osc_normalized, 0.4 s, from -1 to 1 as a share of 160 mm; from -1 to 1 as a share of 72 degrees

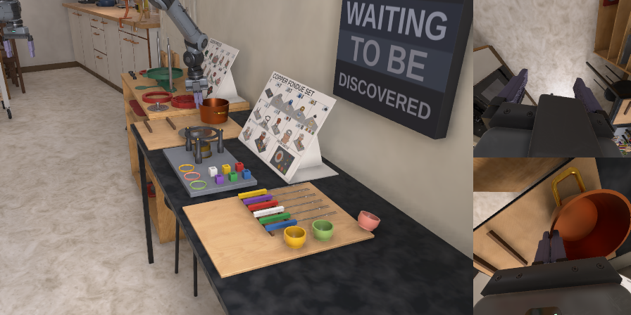R 407 -474 79, 4 -8 -100, 51 -86 9, 6. L 181 349 261, 0 0 -100, 50 -87 0, 94. Base. Camera -1086 -1457 633, 80 43 -41, 47 -88 1

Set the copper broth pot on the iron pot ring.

[-0.362, -0.154, 0.277, 0.000, 0.000, 0.000, 1.00, 0.000, 0.000, 0.000, 0.000, 0.000, 0.000, -1.00, 0.000, 0.000, 0.000]
